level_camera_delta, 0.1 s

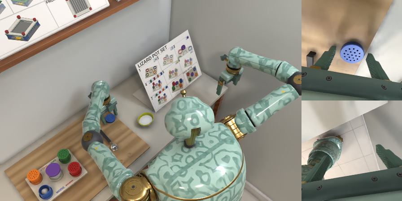R 392 1014 938, 0 100 -1, 81 1 58, 110. L -219 1174 865, 12 99 -11, 67 0 74, 73. Base. Camera 1199, 0 77 64, 100 0 0

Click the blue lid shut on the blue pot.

R500500500 L500500500500500500500
